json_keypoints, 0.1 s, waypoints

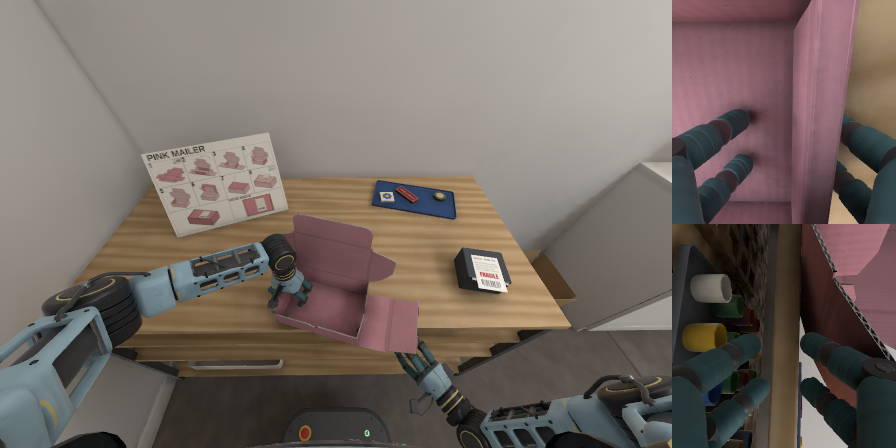R 316 -183 790, 83 55 -9, 8 5 100, 26, tips 18 -23 132, 19 19 132, -19 20 132, -19 -19 132. L 445 131 817, 0 -1 -100, 28 96 -1, 48, tips 18 33 131, 19 -31 131, -19 -31 131, -19 33 131. Base. Head 0 48. Camera 129 1 1487, 67 0 -74, 0 -100 0
{"right": {"points": [216.4, -249.3, 800.6, 314.1, -184.2, 766.9, 317.6, -181.9, 812.8], "thumb": [18.2, -23.3, 131.6], "index": [18.6, 19.0, 132.0], "middle": [-18.6, 19.8, 131.8], "ring": [-18.6, -19.1, 131.6]}, "left": {"points": [445.4, 132.6, 936.7, 455.0, 163.7, 816.3, 435.5, 98.4, 817.2], "thumb": [18.1, 33.3, 131.0], "index": [18.6, -31.1, 130.8], "middle": [-18.6, -30.9, 130.9], "ring": [-18.6, 32.8, 131.0]}, "base": [0.0, 0.0, 0.000], "head": [0.000, 0.837]}

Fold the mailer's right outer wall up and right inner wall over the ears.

{"right": {"points": [217.4, -246.7, 847.8, 314.6, -182.9, 798.0, 320.3, -179.5, 877.9], "thumb": [18.2, -35.4, 131.0], "index": [18.6, 41.6, 129.2], "middle": [-18.6, 34.5, 131.5], "ring": [-18.6, -34.2, 131.1]}, "left": {"points": [444.1, 129.8, 930.9, 455.1, 167.3, 810.9, 433.6, 92.1, 810.9], "thumb": [18.1, 32.7, 130.3], "index": [18.6, -41.7, 131.7], "middle": [-18.6, -40.4, 131.9], "ring": [-18.6, 33.0, 131.1]}, "base": [0.0, -0.1, -0.001], "head": [0.003, 0.836]}
